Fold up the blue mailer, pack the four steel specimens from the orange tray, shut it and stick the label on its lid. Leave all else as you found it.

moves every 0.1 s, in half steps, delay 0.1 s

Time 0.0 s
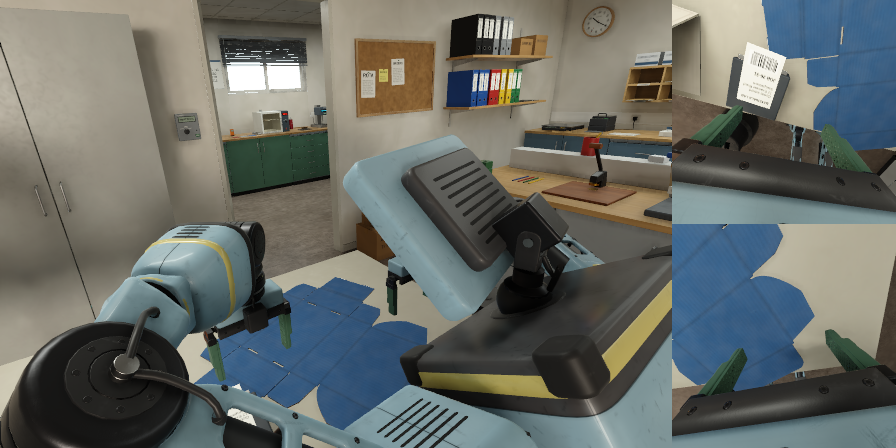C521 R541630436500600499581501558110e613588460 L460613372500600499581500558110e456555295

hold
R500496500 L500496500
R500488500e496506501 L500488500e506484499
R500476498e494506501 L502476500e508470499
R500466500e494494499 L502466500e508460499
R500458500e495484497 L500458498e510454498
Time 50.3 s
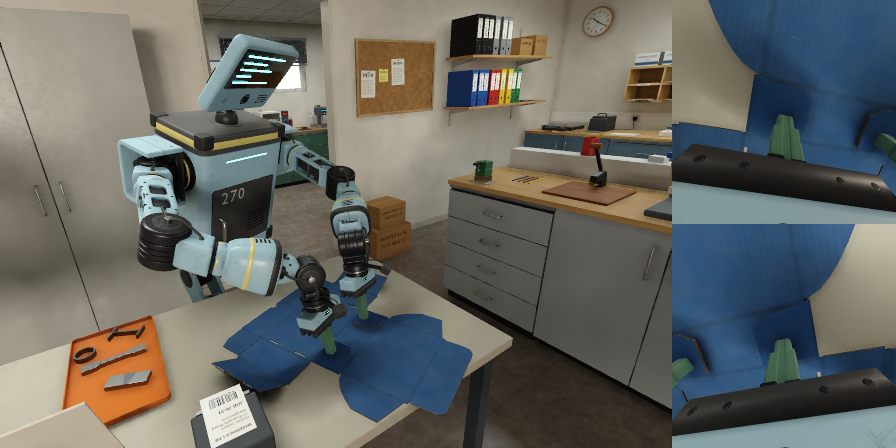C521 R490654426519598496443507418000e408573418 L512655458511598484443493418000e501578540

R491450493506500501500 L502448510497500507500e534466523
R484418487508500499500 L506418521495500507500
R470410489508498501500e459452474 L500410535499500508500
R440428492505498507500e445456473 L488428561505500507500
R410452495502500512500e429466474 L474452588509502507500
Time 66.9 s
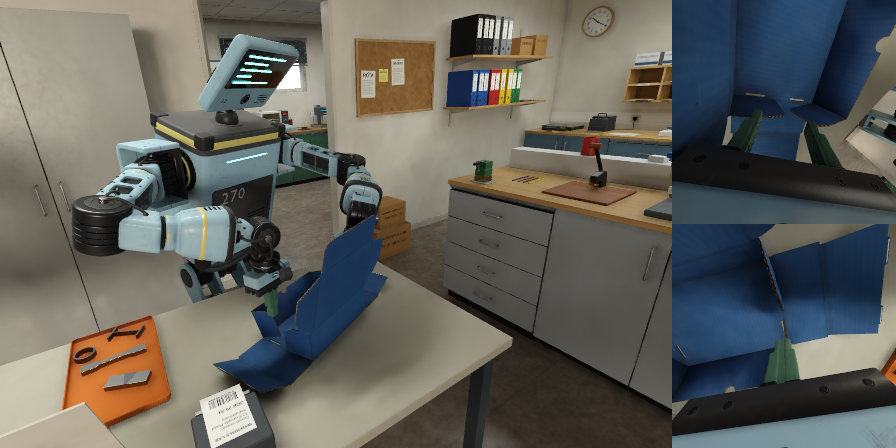C521 R455635438501600499443500418000e386559408 L499636482474595518422469554059e511568548

R520532486 L495512505503500504500
R516530489 L493516505500500498500
R509522494 L493522505492500487500
R504512497 L495530507484498478500
R502508500 L495532507482498475500e519494527
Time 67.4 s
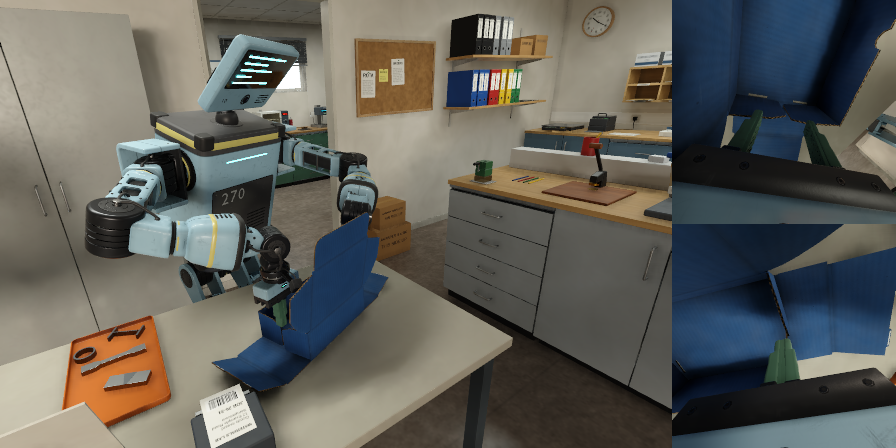C521 R459639435500600500443500418000e391561409 L498637483483598512420479556058e513568550

R500504500 L495534507484500476500
R498492498 L495532507491500485500
R493478497 L495528507497500494500
R486464488502498498500
R472462476504500497500
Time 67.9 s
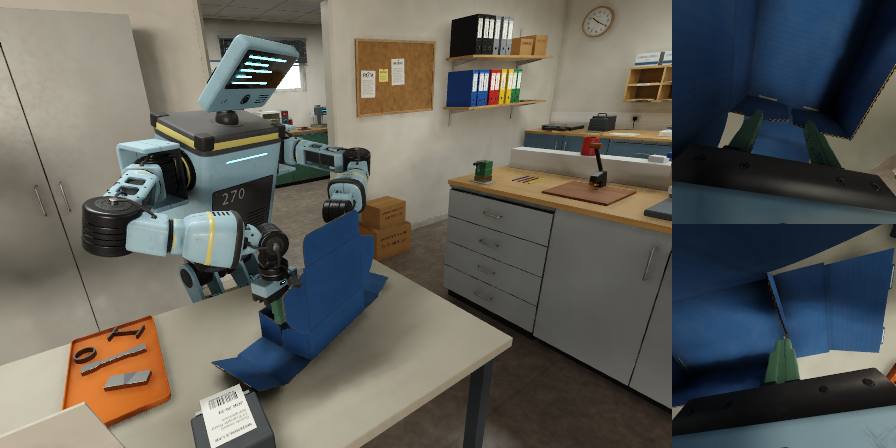C521 R458636435500600500443500418000e390560409 L498639483501600498418502557057e517565556

R450480454509500494500
R432500432515500491500
R416516421516500489500e383498502
R413522417516500489500
R413522419516500489500 L495526507502500502500
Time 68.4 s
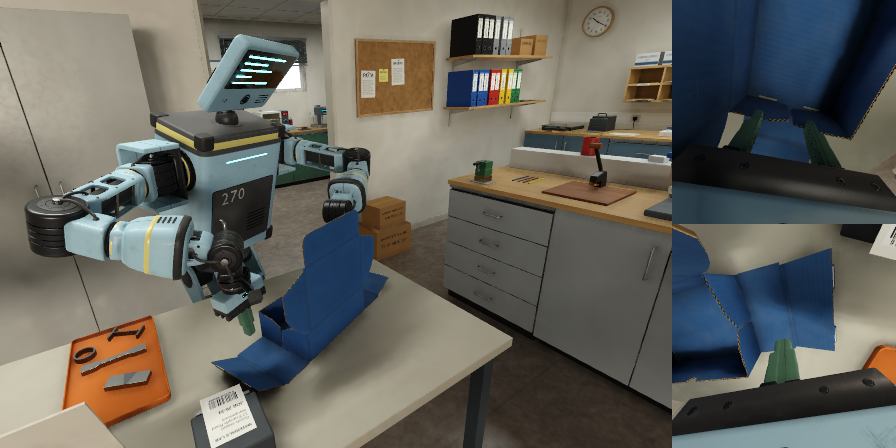C521 R441634419508599511444514419000e366558407 L498639483501600499418501557058e517565556

R418522423516500489500
R437516440513500492500
R458512458507500495500
R480506479
hold
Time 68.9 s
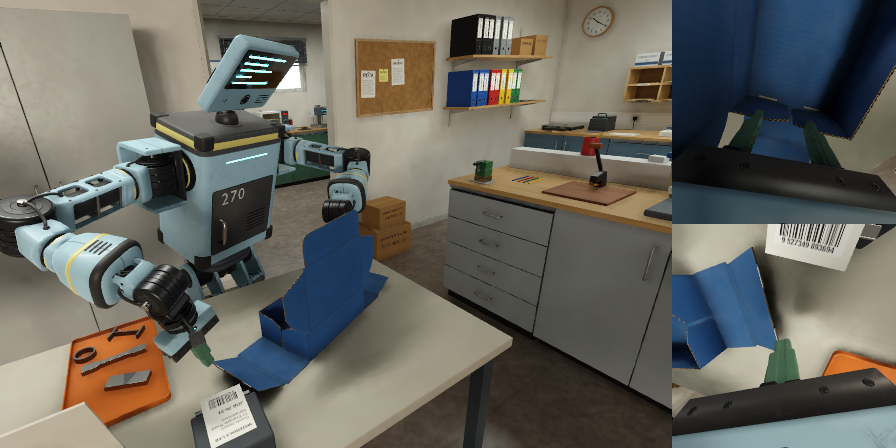C521 R424639403516596522445527421000e347559411 L498639483501600499418502557058e517565556

hold
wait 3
R504502499502500500500
hold
hold
hold
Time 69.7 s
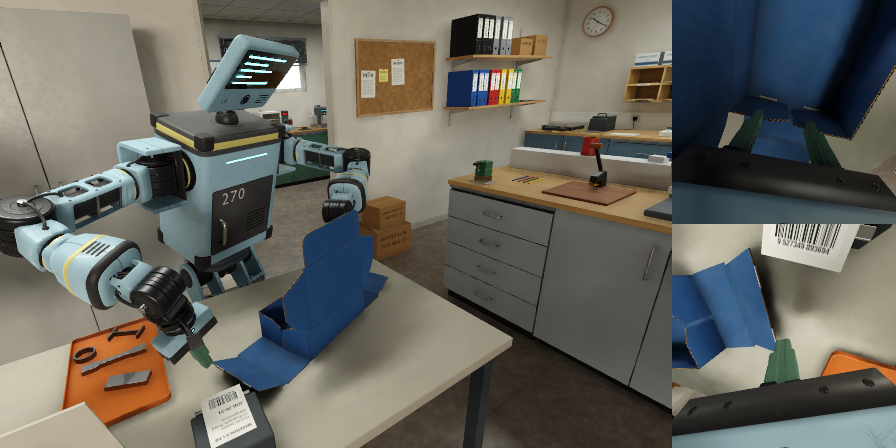C521 R424639403516596523445528421000e347559411 L498639483501600499418502557058e517565556

R501514504
R501528508
R504546513
R505558517500502500500
R508548523
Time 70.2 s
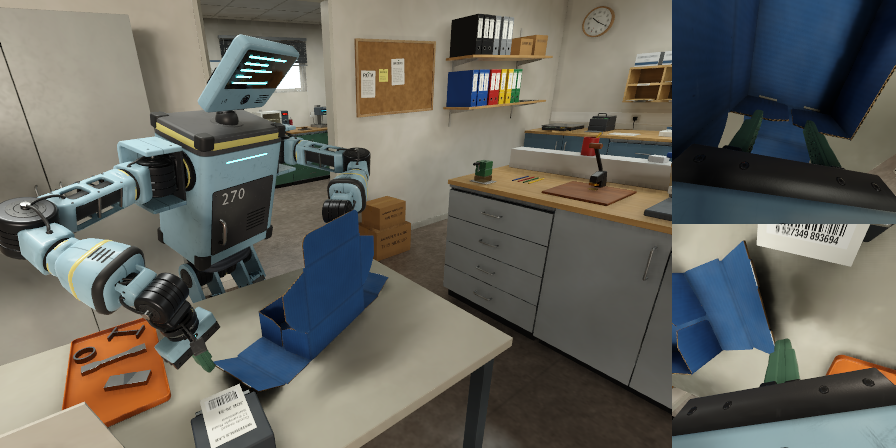C521 R424644404516596523445528421000e348560411 L498639483501600499418502557058e517565556

R510526525500502500500
R514494524502502498500e508490497
R519470531506500497500e502486498
R528450536
R526442534502500500510
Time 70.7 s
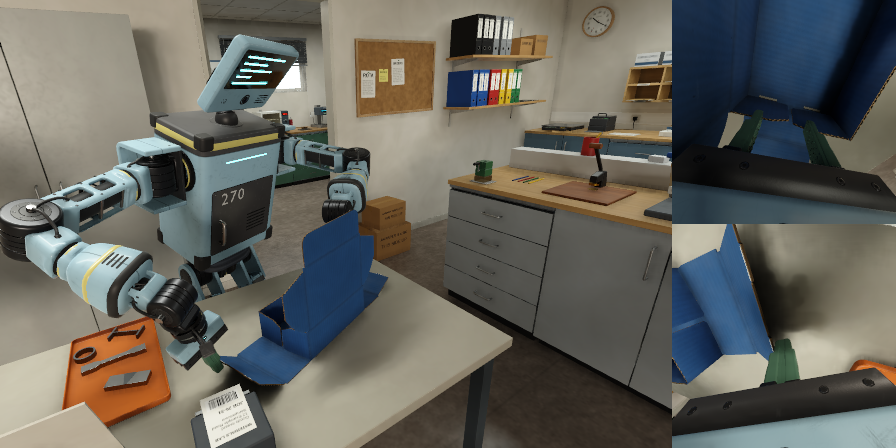C521 R427647411518595524444530423000e350560410 L498639483501600499418502557057e517565556

R531434537500500500509
R536436545498500502527
R541442552494500503500
R544452555493500505538
R544466555493500507500
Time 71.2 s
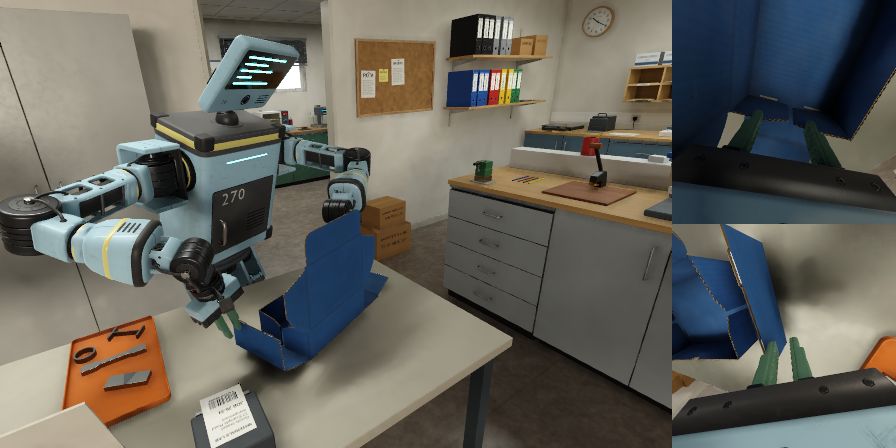C521 R435631422516596522444527422024e352557410 L499639483502600498418502557059e517565556

R544480555493500507530
R542498554497498509500
R539516552502498510518e570502494
R534534543508498509500e562506498
R528546536512496510492
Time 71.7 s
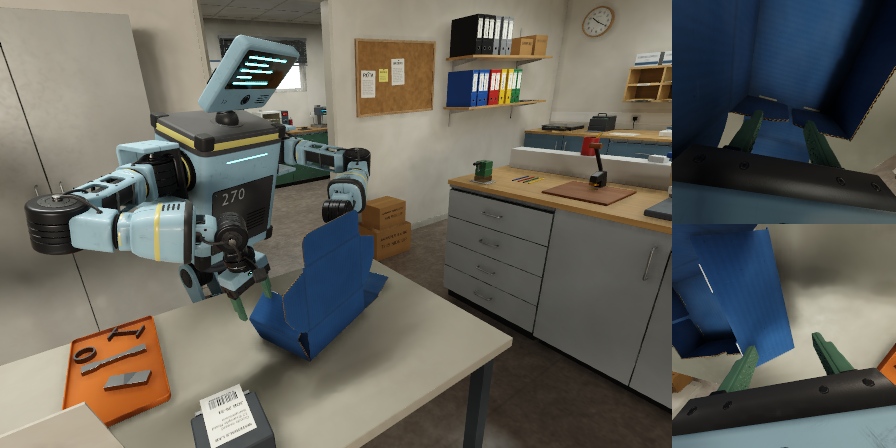C521 R446627437509598518442520421080e369557407 L498639483501600499418502557057e517565556

R518550525514496512500
R516546520512496512476
R511542514509496515500
R508536511503496520485
R505536505498496523500
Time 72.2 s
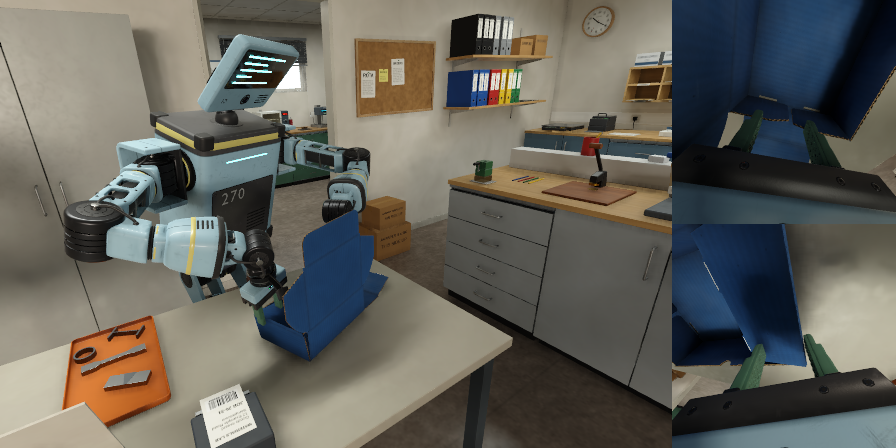C521 R451639444497596528443521421053e383562408 L498639483501600499418502557058e516565556

R502540502494498523485
R497540492492498524500
R497542496493498521491
R495538495495500517500
R493538495498500511490
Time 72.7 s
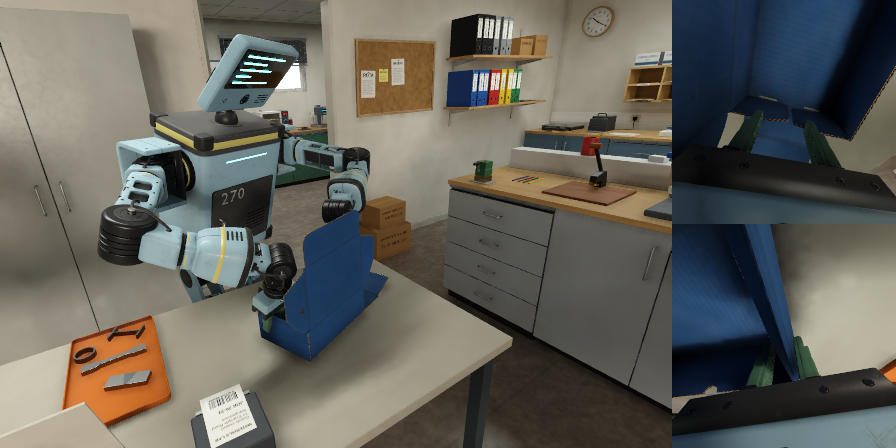C521 R451647443475594523442505419025e396566411 L498639483501600499418502557058e516565556

R491536493499500506492
R491534497501500504491
R491522495501500504500
R491518493
R491518497503500506500
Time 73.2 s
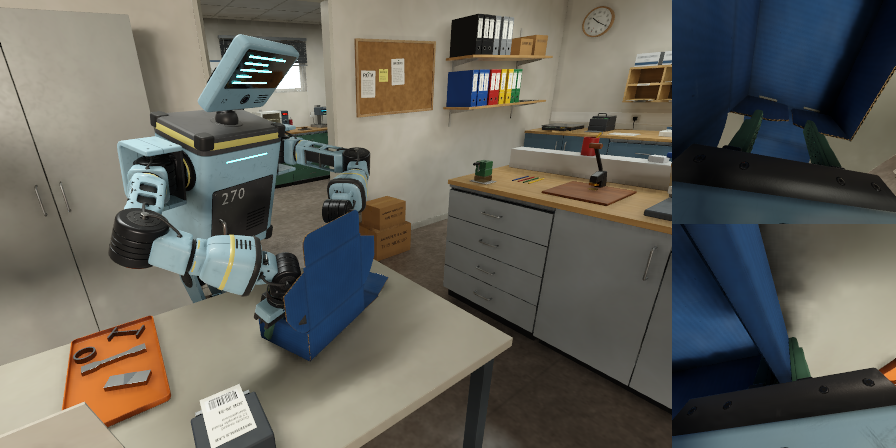C521 R450652442471593521442500419014e399569413 L498639483501600498418502557058e516565556

R491520497505500507495e509506505
R490522500508502511500
R490524502511502514500
R488526502511502518500
R487528504514502520500
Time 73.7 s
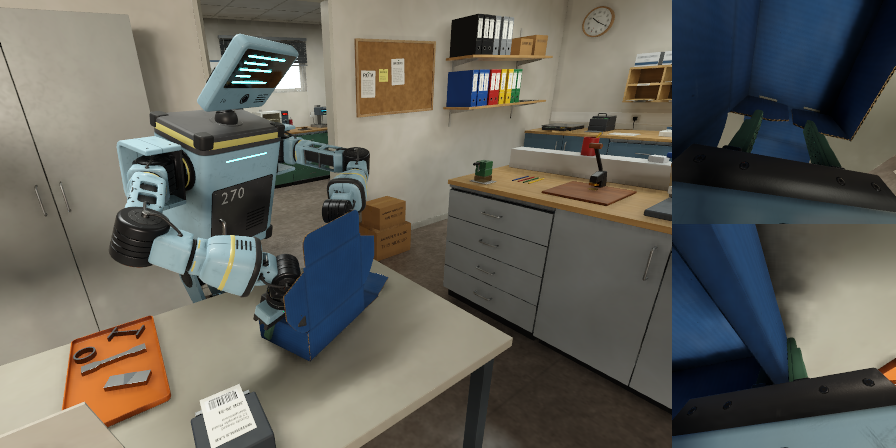C521 R450652442469592523442501419010e400568413 L498639483501600498418502557058e516565556

R487528504514502522500
R489530504514502522500
hold
hold
R489530504514502520500
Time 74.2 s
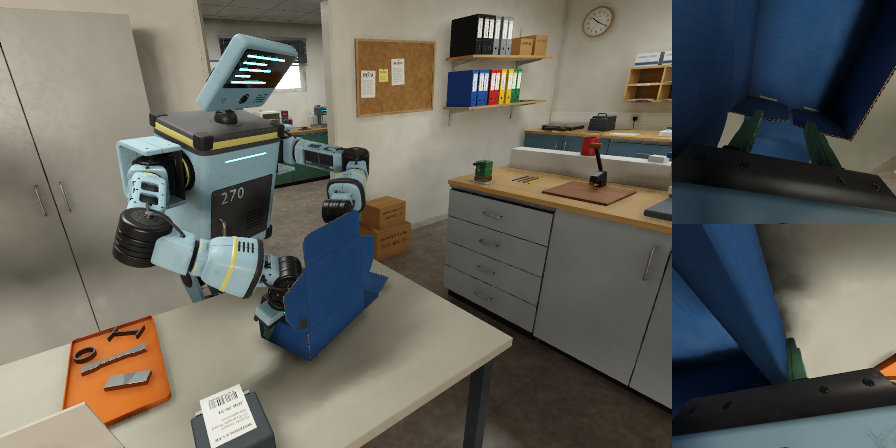C521 R449652442466591524442500418009e401569413 L498639483502600498418502557058e516565556

R487530504514502522500
R487530504516502524500
R485528507517502528500
R485528507517502528500
R485528507519502527500
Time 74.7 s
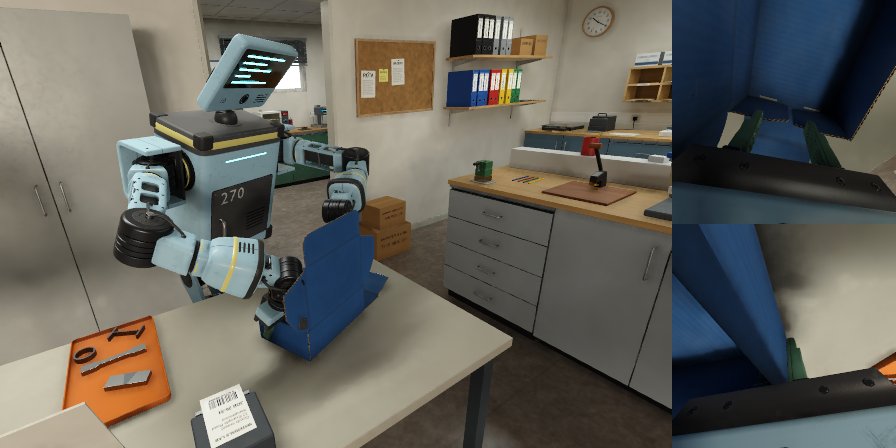C521 R449652442465590525442501418009e401569414 L498639483502600498418502557058e516565556

hold
hold
hold
R485530507517502528500
R483528507517502530500
R483528507519502531500
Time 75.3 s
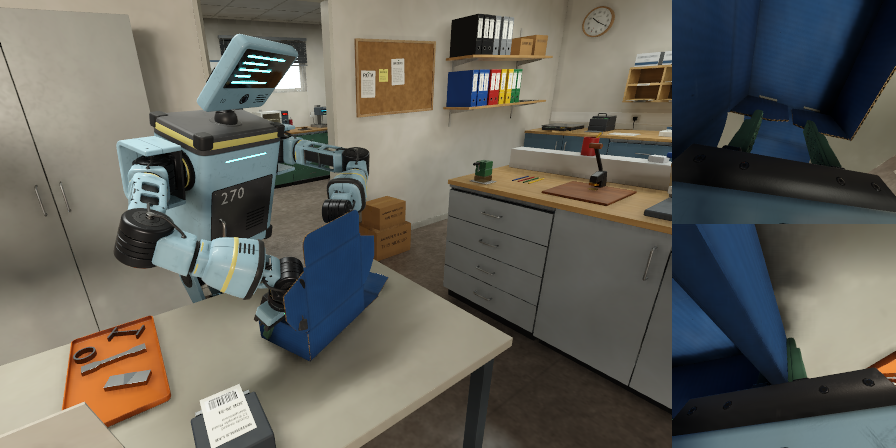C521 R449652442464590526442501418009e401569414 L498639483502600498418502557058e516565556

R481528509522502533500
R481530509520502533500
R483530507519502531500
R483532507
R483534507519502529500
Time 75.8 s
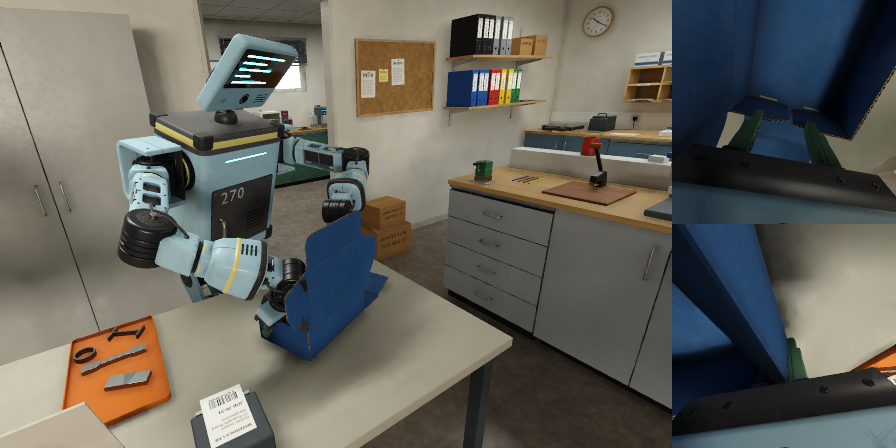C521 R448651443460587529442501418010e402570414 L498639483502600498418502557058e516565556

hold
hold
R485534507517502528500 L495520505
R485534505517502526500 L493510505505502503500
R487534504514502522500 L493496505
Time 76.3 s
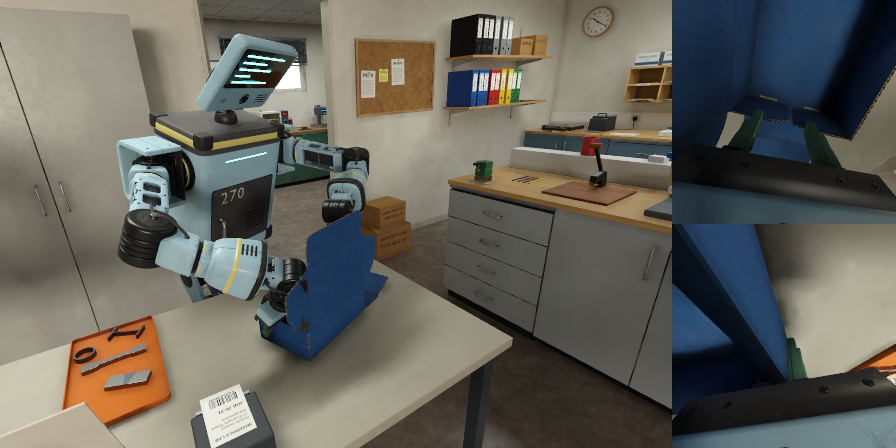C521 R448651443460587529442501418009e403570414 L498639483502600498418502557058e516565556

R487534504512502520500 L493484505503502504477
R489534504511502518500 L496476501
R488532502511502516500 L502474500500500502460
R490532502508502513500 L505484515501486504500
R492532501506502511500 L512496533499468506460
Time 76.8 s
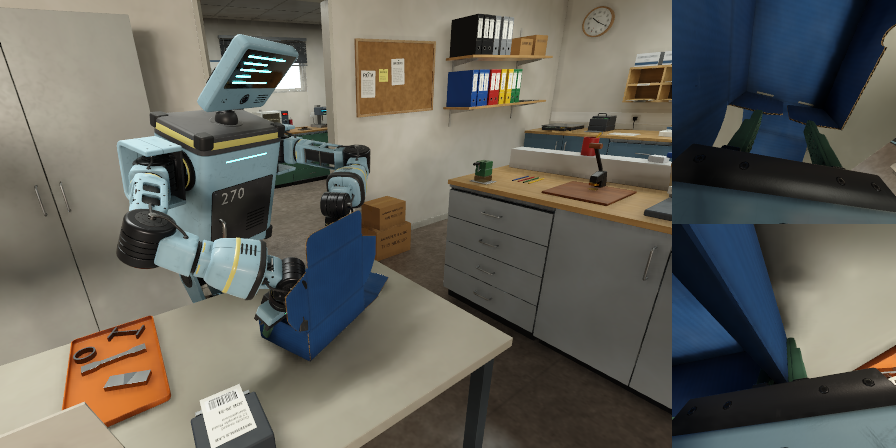C521 R448651443462588528442500419010e402570414 L497633484500600500419500558059e517562557

R492532501506502509500 L522510555498446512461e529504566
R492530499505502507500 L529522576499426516471e534512592
R492528499503502508500e509510507 L535528587497416519500e531518610
R494526499503502506500 L535526589497414519497
R494526499503500504500 L533528590497414519500
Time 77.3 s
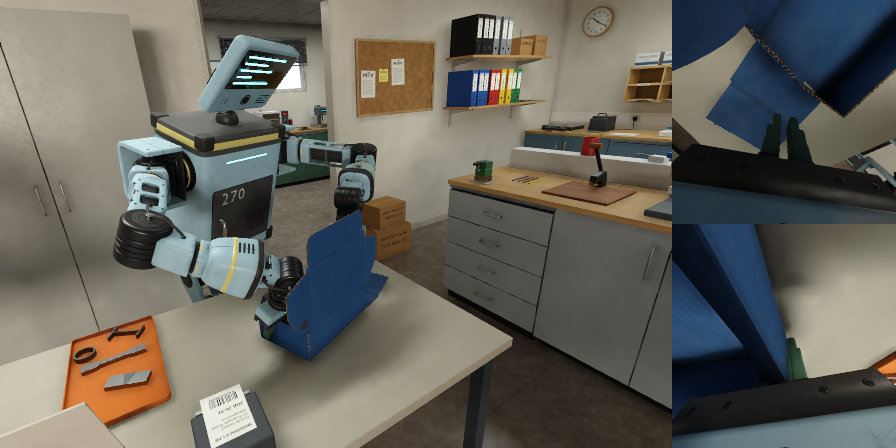C521 R449652442465590525442500419010e401569413 L501635499492600496401493515010e525564577

R494524499501500504500 L533530588497412519494
R494522499501500504500 L535528585499414518500
R494522499502500502500 L534524581499420516500e488506608
R494520499 L525520565498438514500e486500584
L515516542500458510500
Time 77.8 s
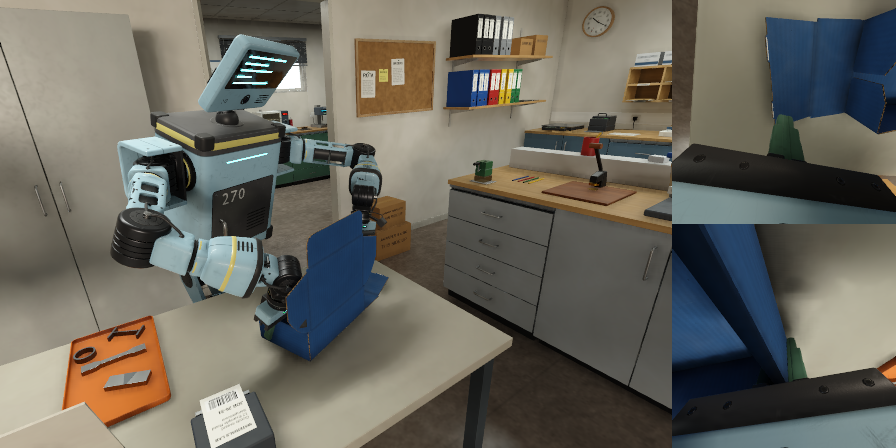C521 R449653442469592523442501419010e399569413 L512641525484597481429476434000e525568610

R492518499503500506500 L509510519499478504500
L503506504500494502500
hold
hold
hold
